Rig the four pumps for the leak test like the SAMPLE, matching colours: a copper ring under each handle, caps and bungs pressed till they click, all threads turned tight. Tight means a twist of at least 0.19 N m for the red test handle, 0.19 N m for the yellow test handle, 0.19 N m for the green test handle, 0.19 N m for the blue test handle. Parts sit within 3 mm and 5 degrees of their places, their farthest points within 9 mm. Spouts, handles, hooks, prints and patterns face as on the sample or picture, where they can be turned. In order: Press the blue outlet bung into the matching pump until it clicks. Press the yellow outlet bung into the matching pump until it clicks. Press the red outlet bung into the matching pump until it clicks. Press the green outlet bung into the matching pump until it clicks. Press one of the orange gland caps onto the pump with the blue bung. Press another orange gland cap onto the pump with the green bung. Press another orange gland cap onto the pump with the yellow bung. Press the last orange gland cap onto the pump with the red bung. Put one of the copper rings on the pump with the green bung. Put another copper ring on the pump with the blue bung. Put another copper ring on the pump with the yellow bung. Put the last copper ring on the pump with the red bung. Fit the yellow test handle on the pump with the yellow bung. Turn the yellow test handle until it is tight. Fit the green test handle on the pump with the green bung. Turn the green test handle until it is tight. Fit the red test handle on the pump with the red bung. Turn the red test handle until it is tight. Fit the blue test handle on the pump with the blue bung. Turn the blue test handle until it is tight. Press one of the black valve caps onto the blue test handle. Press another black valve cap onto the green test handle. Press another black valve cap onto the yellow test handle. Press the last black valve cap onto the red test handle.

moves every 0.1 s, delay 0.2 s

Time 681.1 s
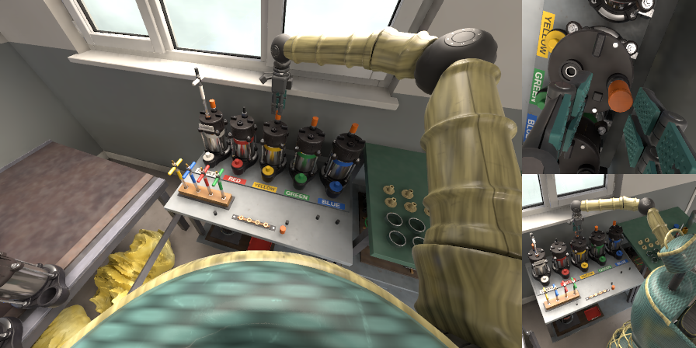C550 R516611442500600500527500596045e594533351

R500519441499489500500e531498485
R502527442499487500500e530502486
R503530444499486501500e527506488
R503532445498483500500e524509490
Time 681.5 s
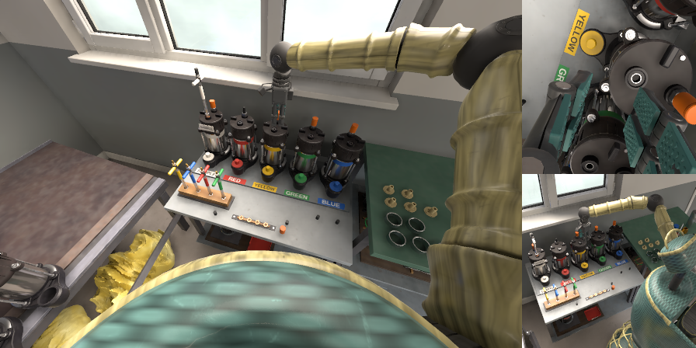C550 R515611422500600501517499599044e607529344

R504535446498481500500e521512492
R504536448499480500500e520513493
R505538448499480500500e518514494
R504537449499480500500e515515496
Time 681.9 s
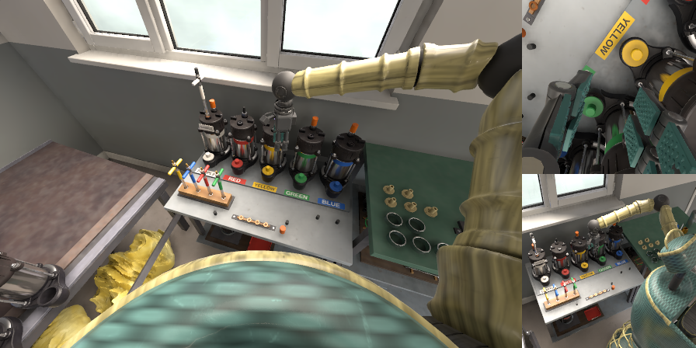C550 R517626395500600501490500600044e617532339

R504538450499480500500e513516497
R504539450499481500500e509517499
R504540451499483500500e508518500
R505540453500486500500e507520501
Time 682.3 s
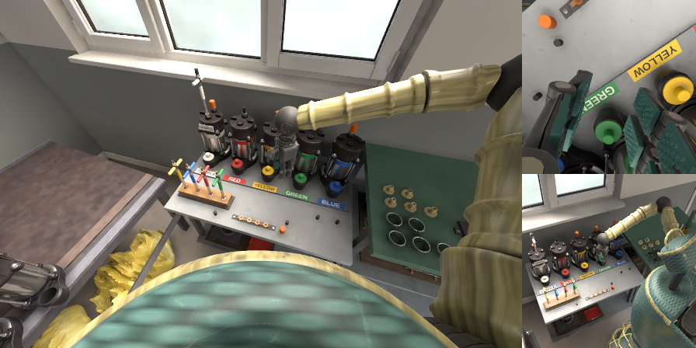C550 R519643373500600500461500592044e624538337

R505542454500487500500e505522503
R504544456499489500500e500524506
R503545460499491500500e496527508
R502542468500493500500e496528508
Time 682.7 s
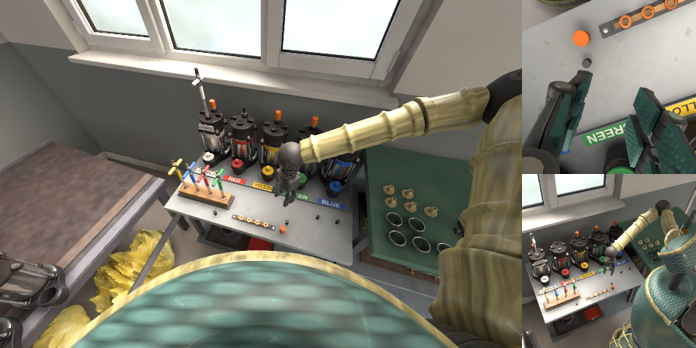C550 R521661352500600501441500581044e627547338

R502537476500495500500e496525507
R502529486e497519505
R501520494e498515503
R500509498
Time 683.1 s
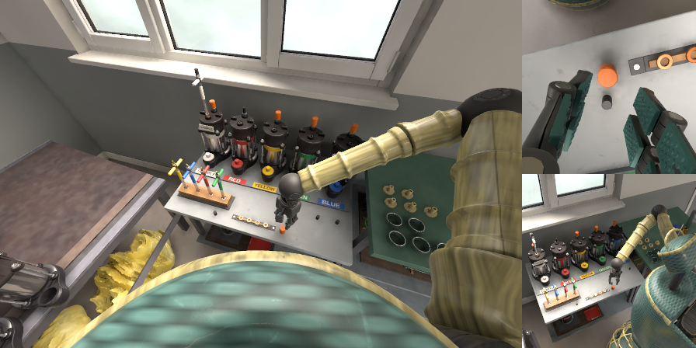C550 R522677339500600500433500574044e625558341

hold
R499500500
hold
R500500500
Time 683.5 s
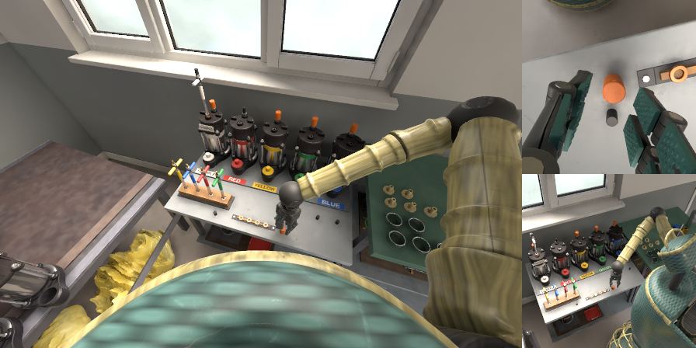C550 R523685336500600500432500573044e624562342

hold
R499502500
R496507501
R496514501500499500500
R497519500
